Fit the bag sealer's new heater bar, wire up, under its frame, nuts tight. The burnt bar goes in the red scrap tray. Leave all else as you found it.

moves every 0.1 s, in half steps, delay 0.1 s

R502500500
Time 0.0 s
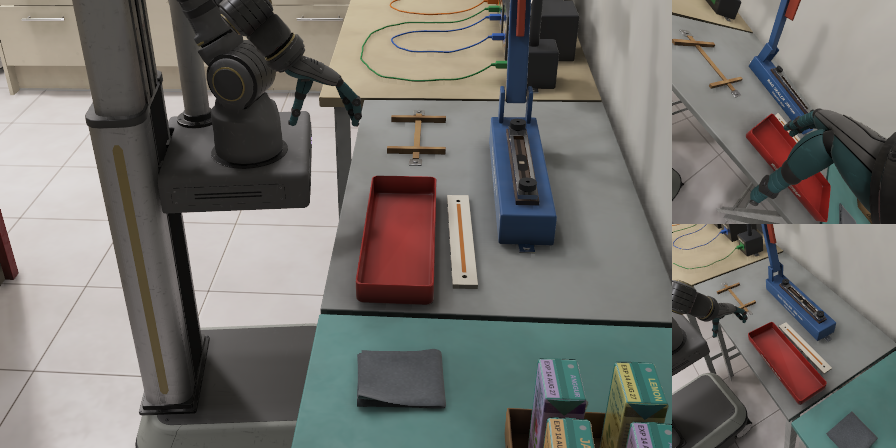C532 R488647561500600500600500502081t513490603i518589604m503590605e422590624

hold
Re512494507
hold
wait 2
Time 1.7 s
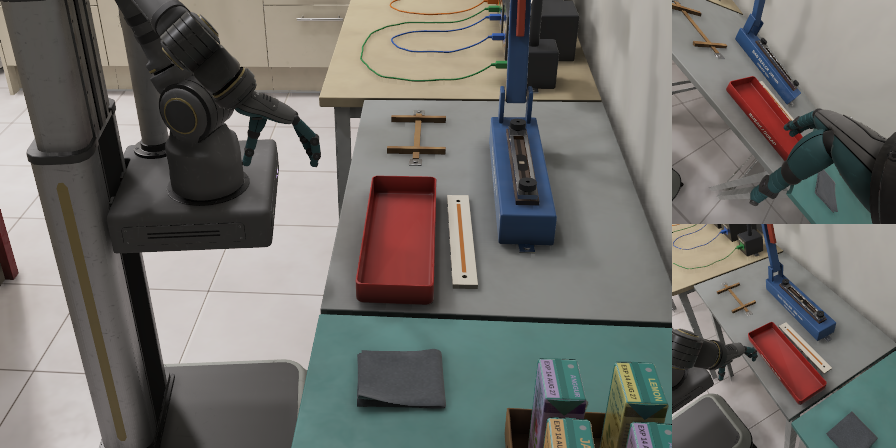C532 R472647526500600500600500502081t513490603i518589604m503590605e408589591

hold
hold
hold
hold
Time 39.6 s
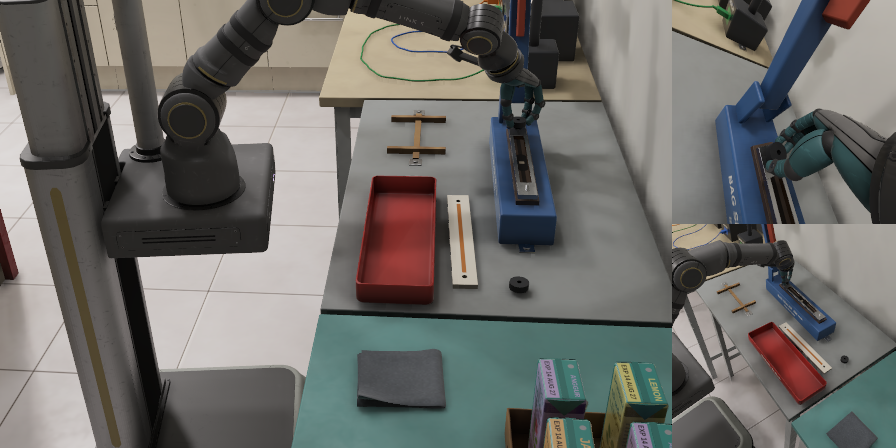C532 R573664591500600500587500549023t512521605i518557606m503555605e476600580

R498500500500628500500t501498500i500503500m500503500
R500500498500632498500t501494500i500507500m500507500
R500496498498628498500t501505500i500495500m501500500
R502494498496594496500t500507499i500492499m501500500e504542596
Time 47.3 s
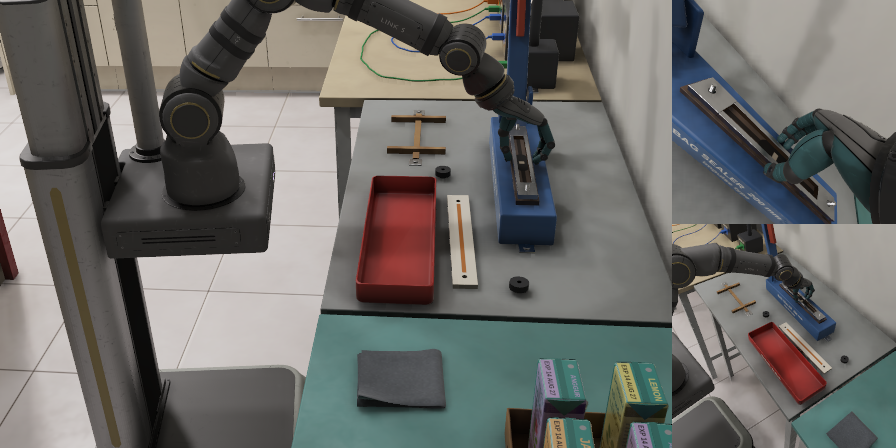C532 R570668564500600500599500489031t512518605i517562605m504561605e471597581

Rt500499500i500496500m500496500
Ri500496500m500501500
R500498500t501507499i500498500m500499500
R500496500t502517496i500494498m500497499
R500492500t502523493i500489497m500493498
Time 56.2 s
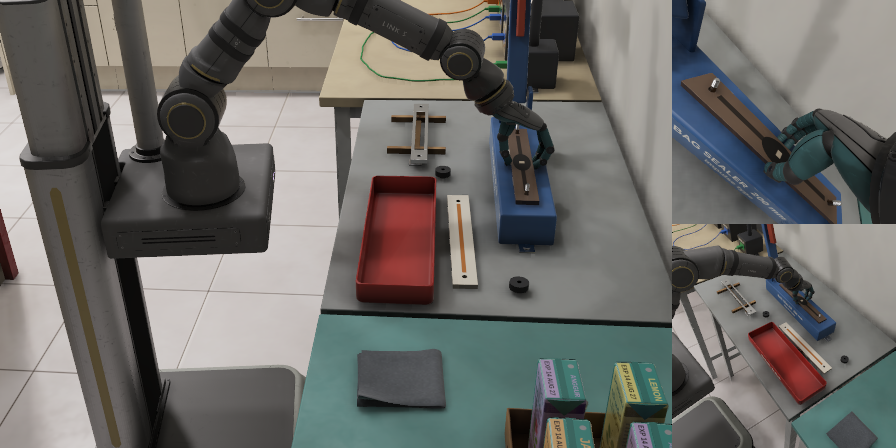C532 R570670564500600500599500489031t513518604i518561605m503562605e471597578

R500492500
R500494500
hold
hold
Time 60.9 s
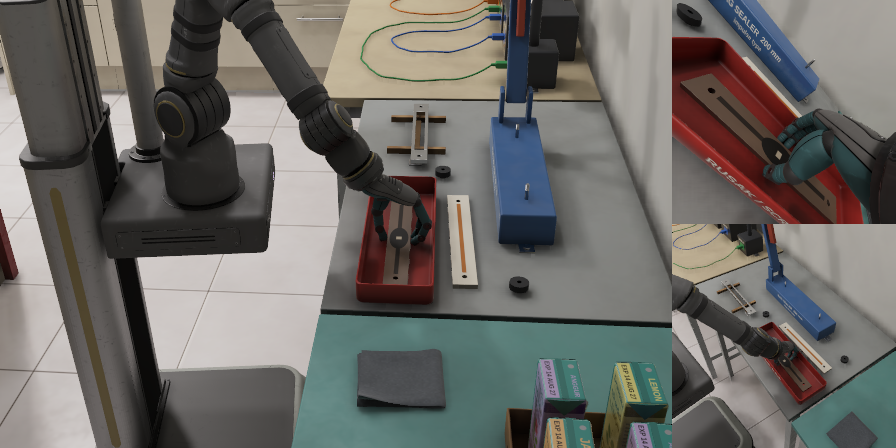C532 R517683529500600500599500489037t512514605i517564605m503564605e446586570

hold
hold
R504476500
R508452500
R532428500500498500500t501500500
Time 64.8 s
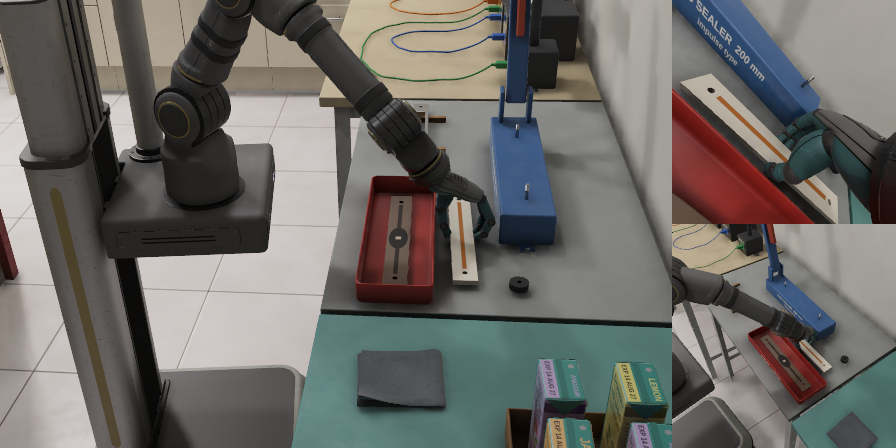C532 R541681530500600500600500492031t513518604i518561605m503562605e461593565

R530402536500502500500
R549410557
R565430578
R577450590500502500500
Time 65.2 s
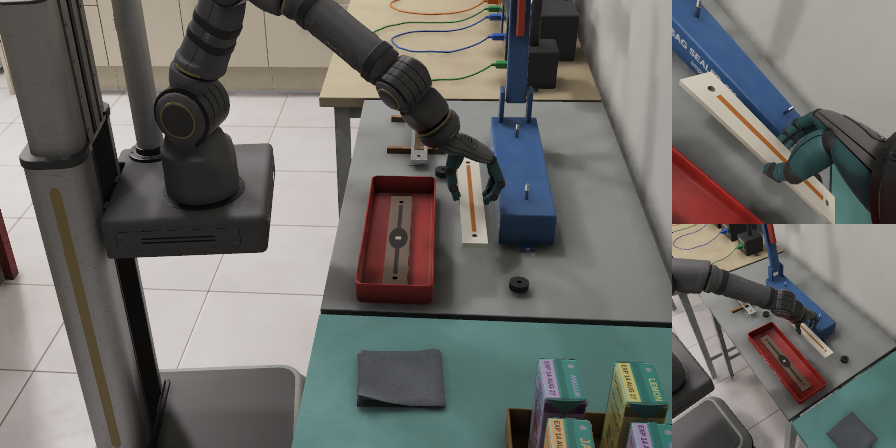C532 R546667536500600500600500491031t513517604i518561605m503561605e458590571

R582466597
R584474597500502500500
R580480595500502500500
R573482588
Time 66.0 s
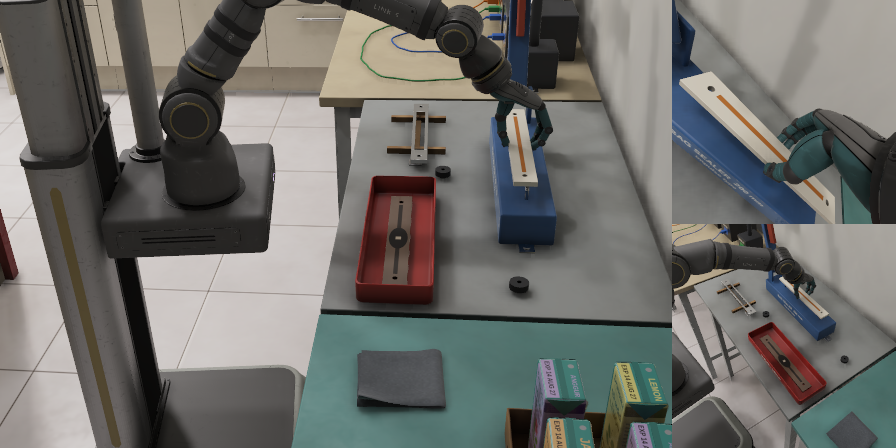C532 R569660562500600500599500489031t513517604i518561605m503561605e468594580

hold
hold
hold
hold
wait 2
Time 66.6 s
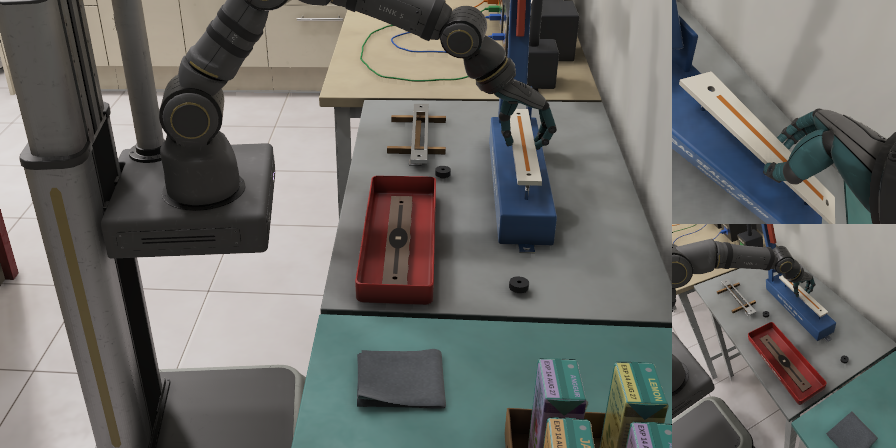C532 R570661564500600500599500489031t513517604i518561605m503561605e470595581

R500500500
R500506500
R500510500498502500500
R500514500
R500514498
R500514498
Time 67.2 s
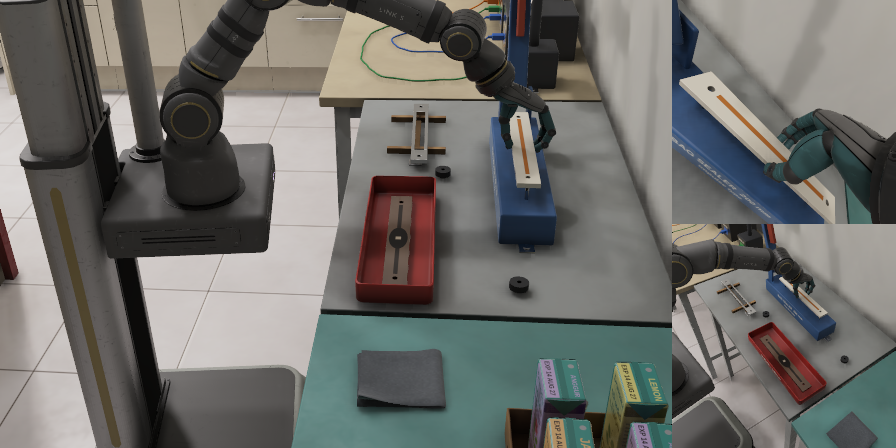C532 R570662564500600499599500489031t513517604i518561605m503561605e470596582

R500514498
R500514500
R500514500
R500514500
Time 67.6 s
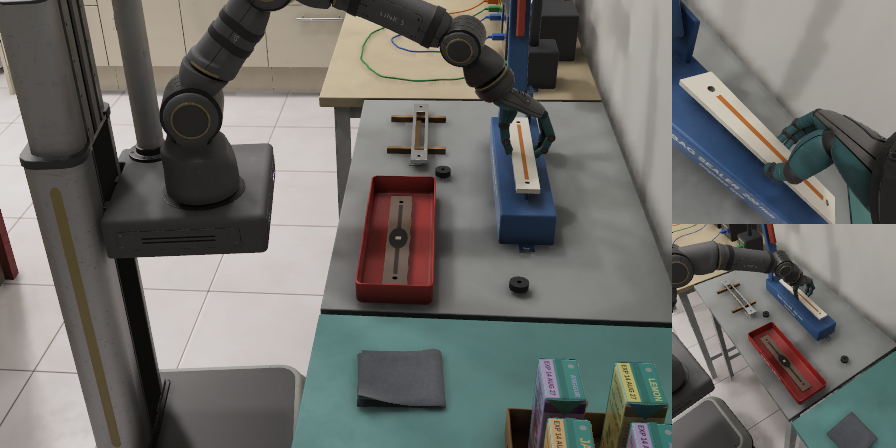C532 R570665564500600499599500488031t513517604i518561605m503561605e471596582

R500514498
R500514498
R500514500
R500514500
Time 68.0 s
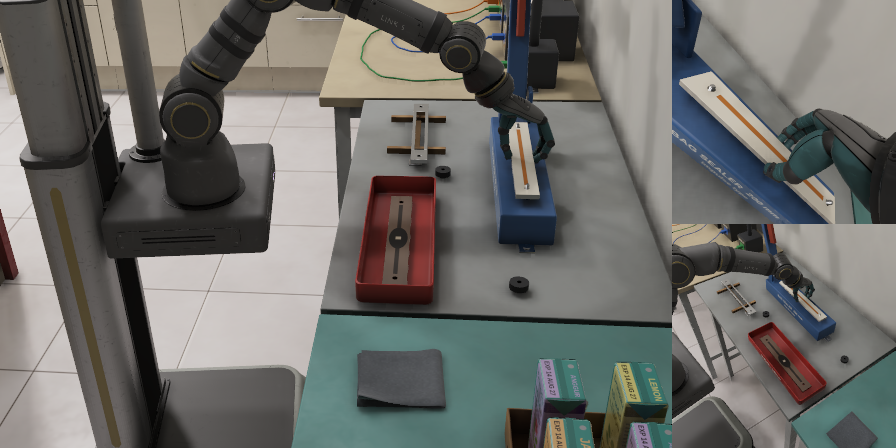C532 R570667564500600499599500488031t513517604i518561605m503561605e471597582

R500514500
R500512498
hold
hold
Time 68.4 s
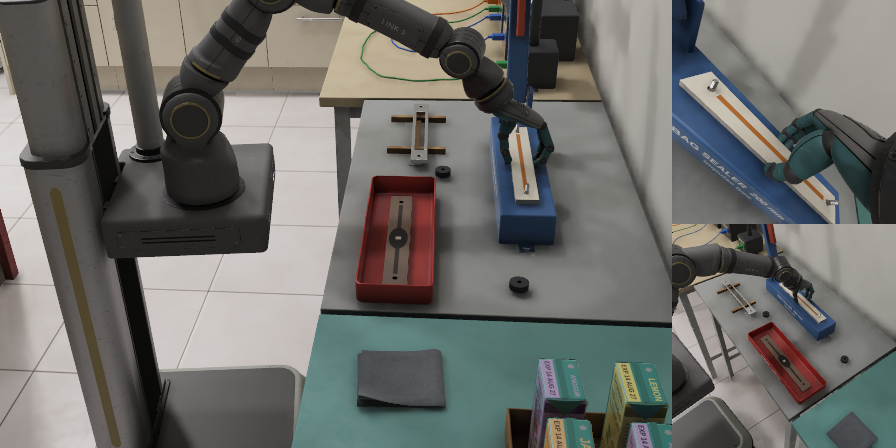C532 R570670564500600499599500488031t513517604i518561605m503561605e472597582

hold
R500496500t502513497i499492498
Rt501505499i500497499m500498499
Rt500499500i500501500m500501500
hold
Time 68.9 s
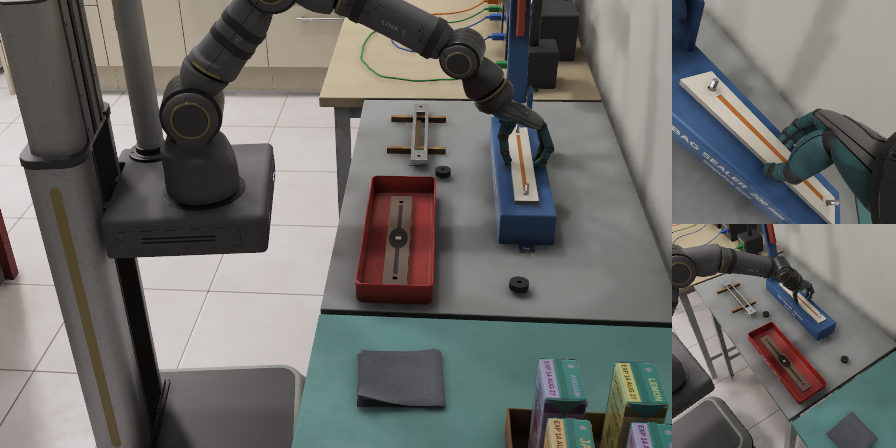C532 R570670564500600499599500488032t513517604i518561605m503562605e472597582

Rt500499500i500502500m500502500
R500496500i500501500m500501500
R493482510t500498500i500502500m500503500
R483466525t500497500i500502500
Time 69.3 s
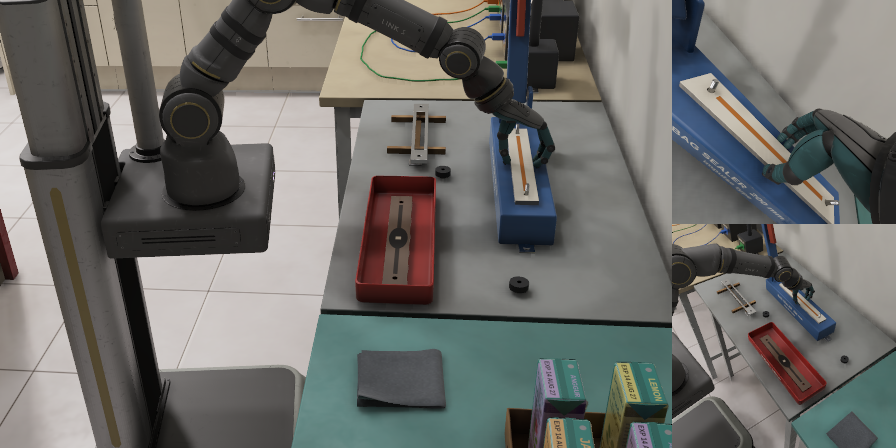C532 R570669564500600499599500488036t513515604i518563605m503563605e472597582

R463466554t500497500i500503500m500503500
R445476583
R432494604
R426504613t500501500m500499500
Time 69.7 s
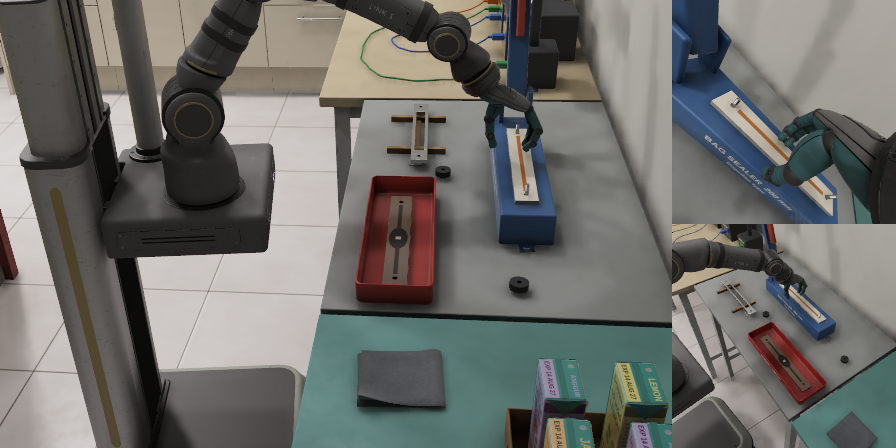C532 R564665573500600499599500488041t513512604i518566605m503567605e466593585

R425510615m500499500
R423510617
R423510617i500499500
R423512617i500500501
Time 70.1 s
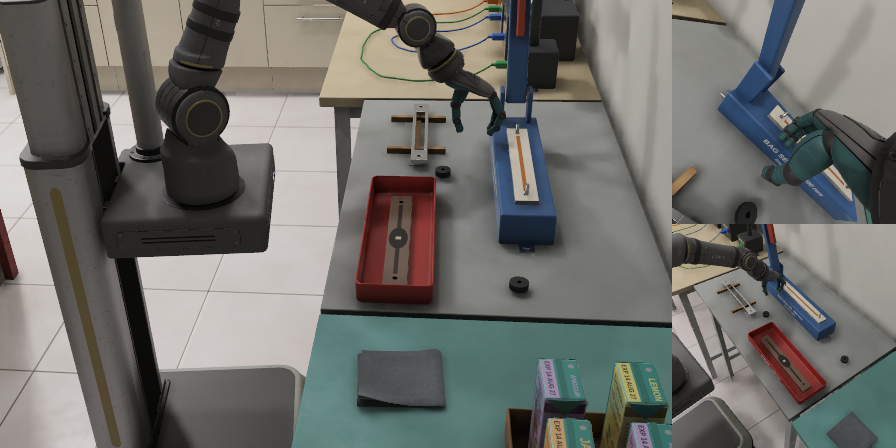C532 R552666592501600499599499488040t513513604i518566605m503566605e455588590

R425514615502500502500i500499500m500499500
R425516615i500499500
R432520604
R439528592
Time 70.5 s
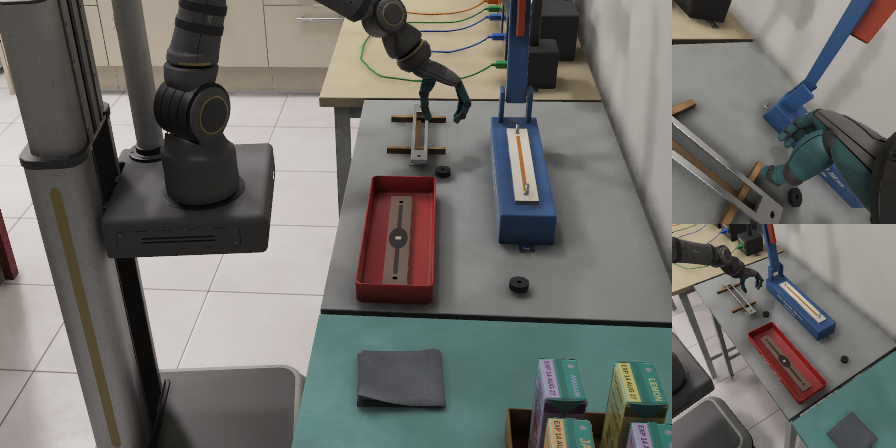C532 R540668610500600499599500489039t513513604i518565605m503565605e447586592

R458538565
R474546540
R487536519
hold
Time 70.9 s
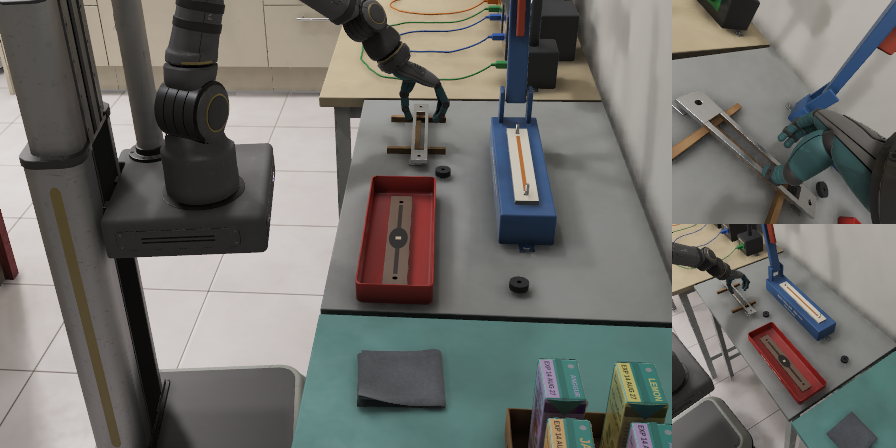C532 R533674621500600499599500488039t513513604i518565605m503565605e445586595

hold
hold
R502500498
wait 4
R502506500500498500500
R502514500
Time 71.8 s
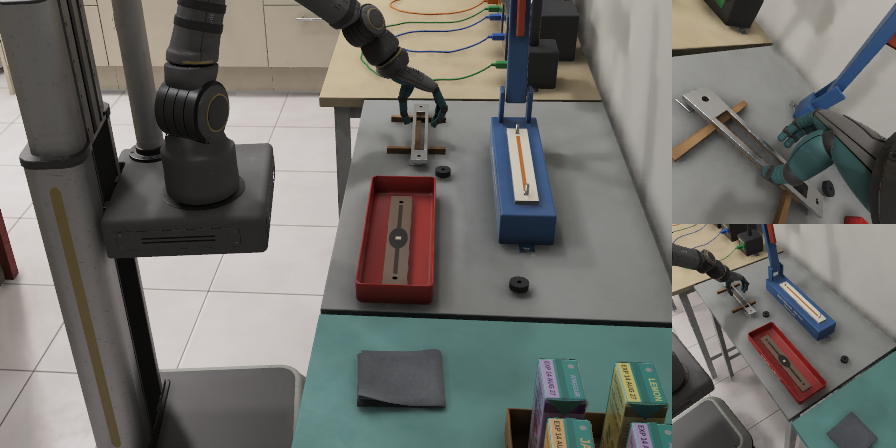C532 R533676621500600500599500488039t513513604i518565605m503565605e446587596

R502520500
R500522498500498500500
R500520498
R500516498t500503500i500497500m500497500
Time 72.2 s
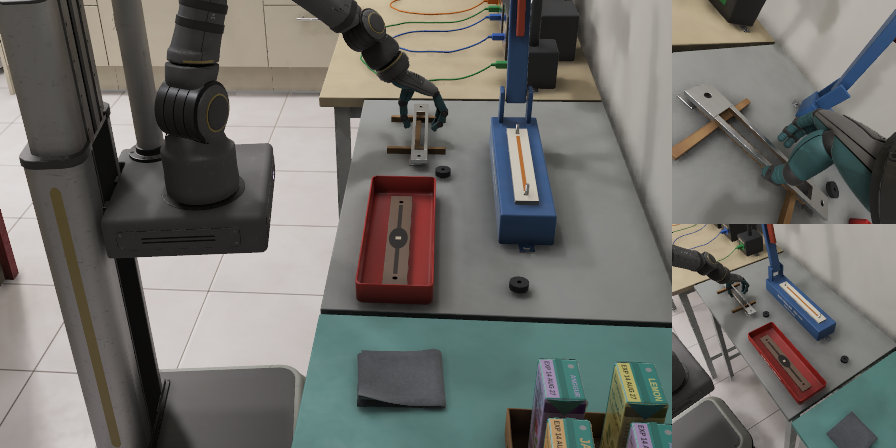C532 R533679621500600500599500489039t513513604i518565605m503565605e446587598

R500512500t500505500i500495500m500495500
Ri500495500m500495500
Rt500504500i500495500m500495500
Rt500504500i500495500m500495500
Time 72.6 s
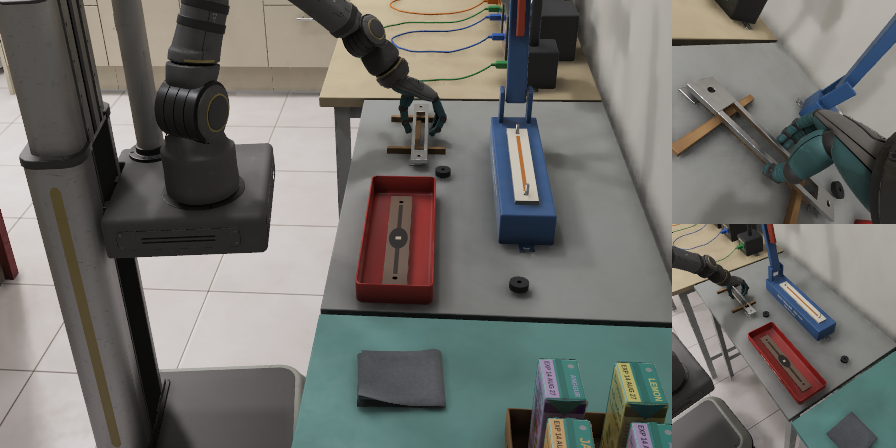C532 R533681621500600499599500490031t513517604i518561605m503561605e447588599

R502500498t500504500i500495500m500495500
Rt500503499i500499499m500499499
Rt500509498i500496499m500498499
Rt501515496i500493498m500497498
R504488492i500491498m500495498
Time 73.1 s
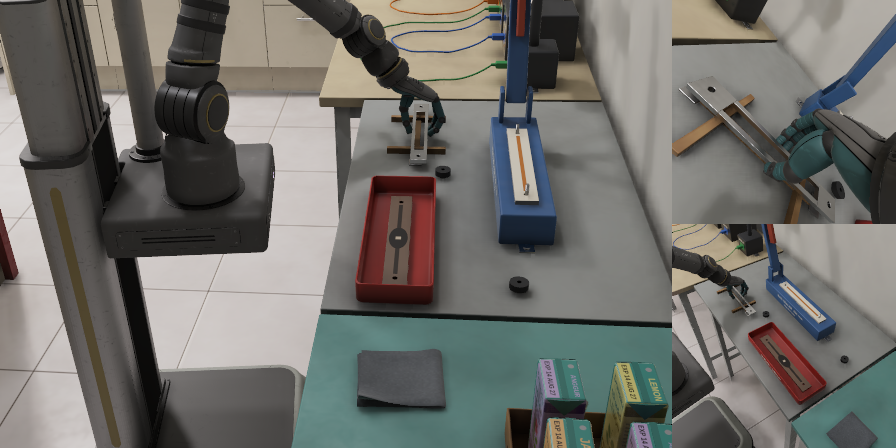C532 R533681621500600499599500490027t513518604i518558605m503558605e447588599

R507470480t501515496m500494498
R517452455t501514497i499490498
R530446424
R542446395
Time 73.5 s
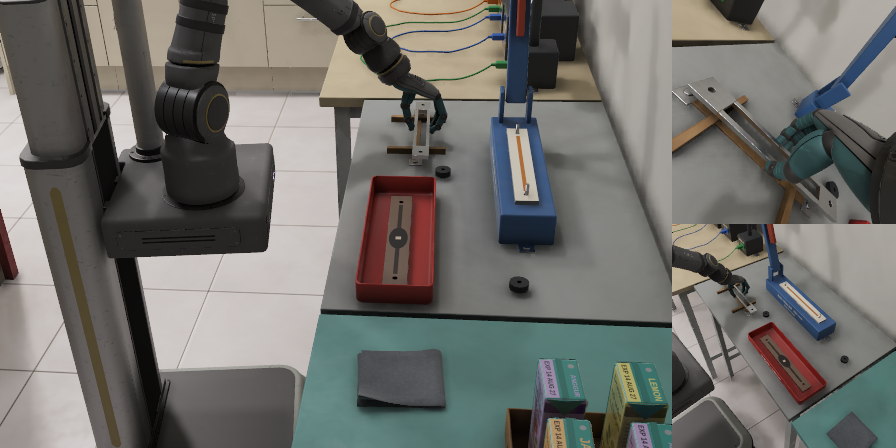C532 R534678619500600500599500490025t513520604i518557605m503558605e446587597

R547452379
R551456373
R551458371
R555460373
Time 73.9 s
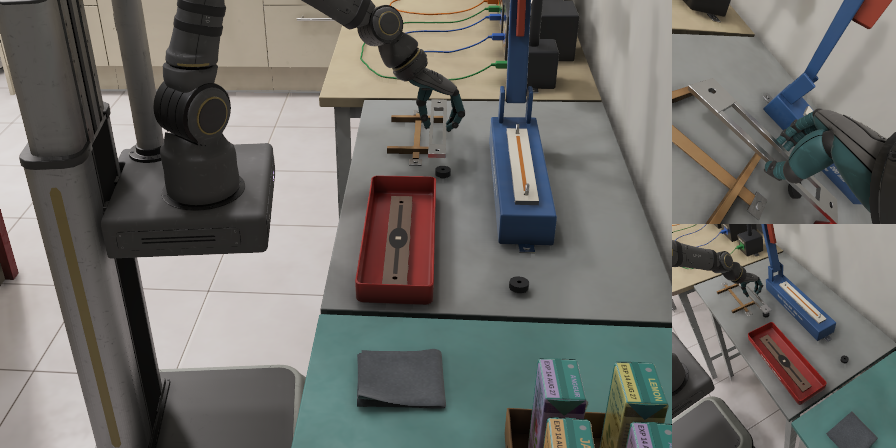C532 R541670602500600500599500490025t513519604i517557605m503557605e447586589

R559460374500502500500
R571464382
R584466391
R593472404
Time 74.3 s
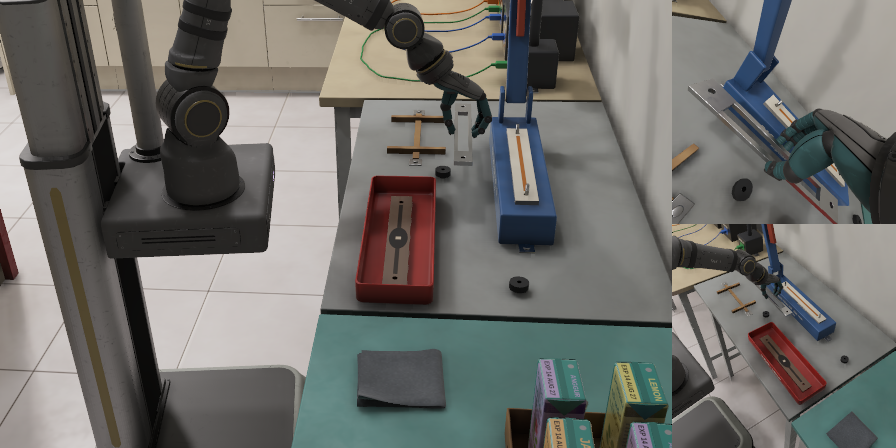C532 R550664582500600500599500489025t513519604i517557605m503557605e451587586

R595478418
R584490435
R567502452500500498500
R546508469
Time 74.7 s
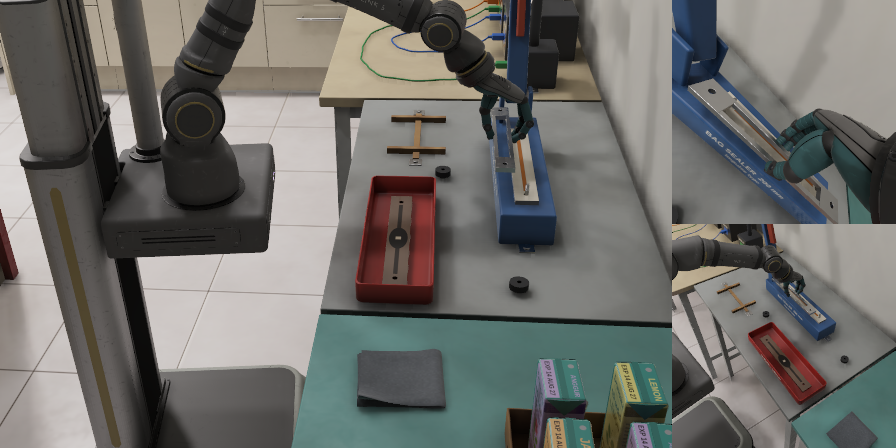C532 R564660568499600500599501489025t513519604i517557605m503557605e465592584

hold
R512502493
hold
R500500498
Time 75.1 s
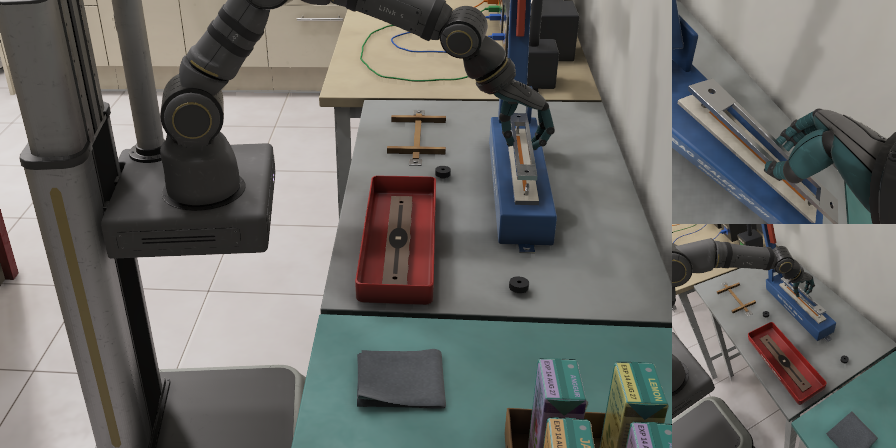C532 R570661564500600500599500489025t513519604i517557605m503557605e470596583

hold
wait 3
R500502500504498500500
R502508500506496500500
R502512500508496500500
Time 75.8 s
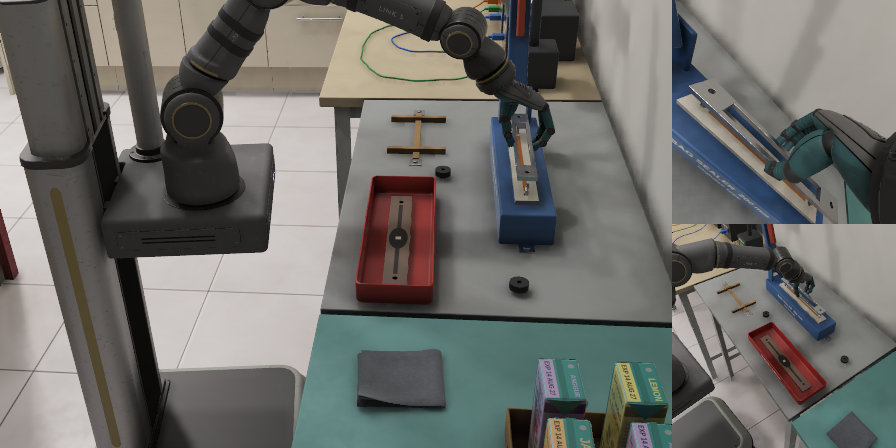C532 R570661564500600500599500489025t513519604i517557605m503557605e470596583

R502514500
R500512500
R500512500
R500512498
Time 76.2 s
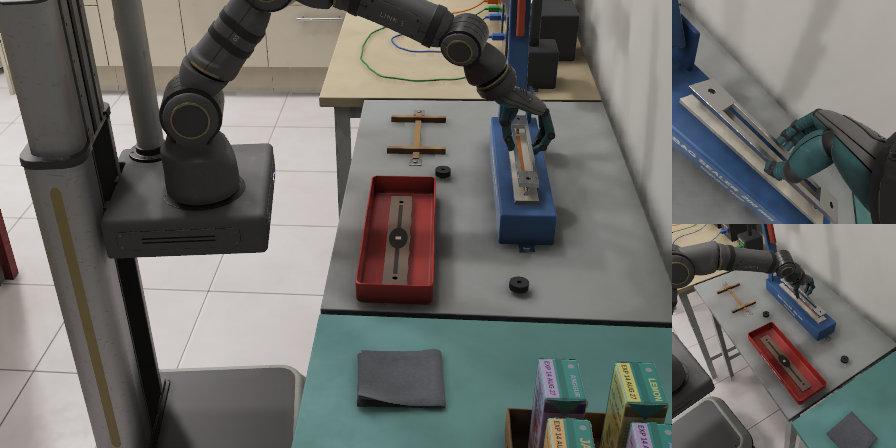C532 R571663565500600504600500491025t513519604i517557605m503557605e471596581

R500514498
R500514498
R498512500
R500512500
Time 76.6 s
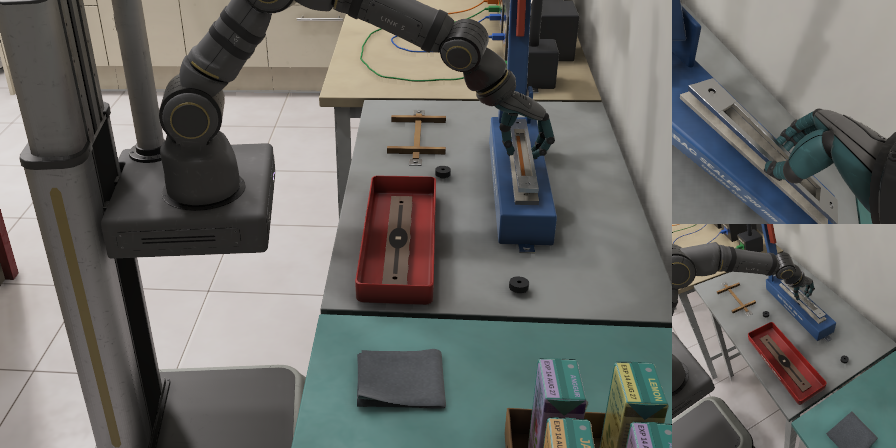C532 R571666564500600504600500491025t513519604i517557605m503557605e471597581

R500512500
R500510500t500515496m501495499
hold
hold
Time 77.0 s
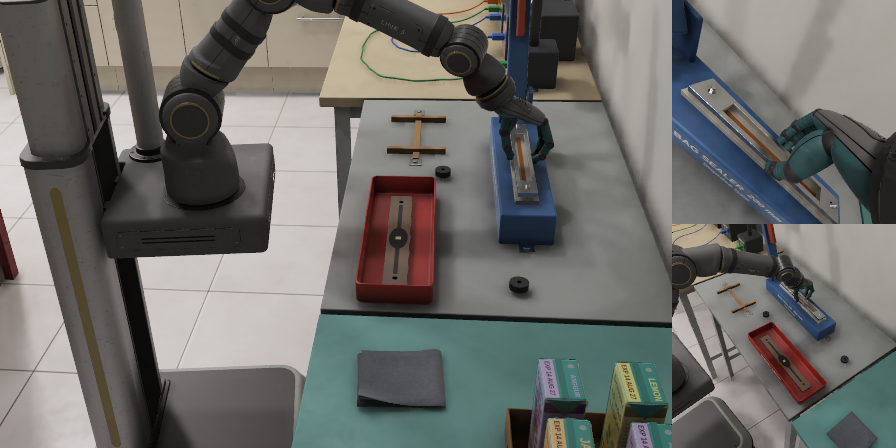C532 R571667564500600504600500491025t513519604i517557605m503557605e472597581

R500500500
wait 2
Rt500507499i500495499m500498500
Rt500501500i500500501m500500501
R500498500t500499500i500501500m500501500
Rt500499500i500502500m500502500
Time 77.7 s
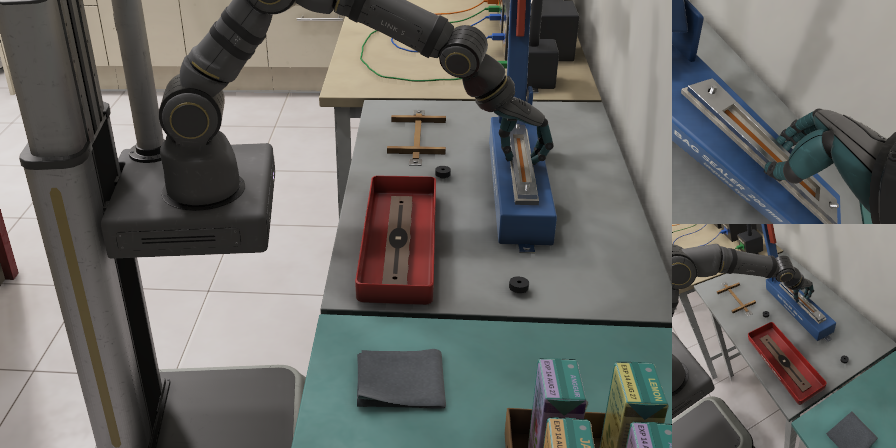C532 R570668564500600503600500490027t513519604i517558606m504558606e472597581

Rt500498500m500503500
R500496498t500501500i500499500m500499500
R494480500498496500500t500496500i500505500m500505500
R482464505498494500500t500497500i500506500m500505500
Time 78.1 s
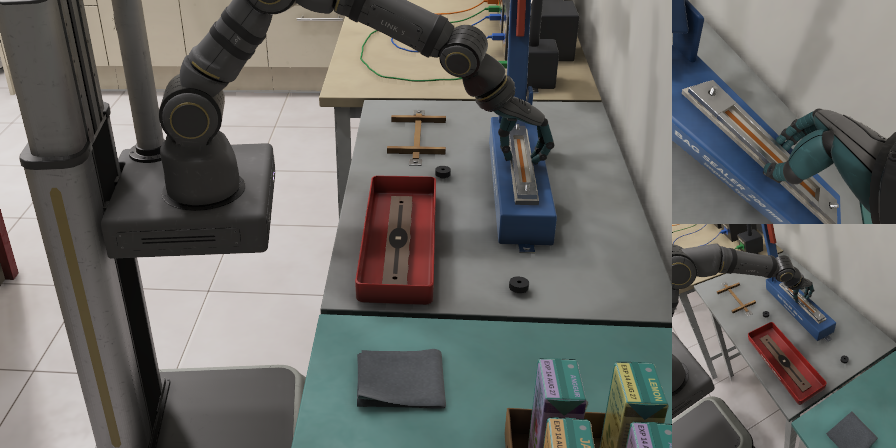C532 R570668565500600504600500491030t513517605i517559606m504559606e472597581

R453462517498492500500
R422474531498490500500t501500500i500501500m500501500
R398494544498490500500t500499500m500501500
R391508556498490500500t500500499
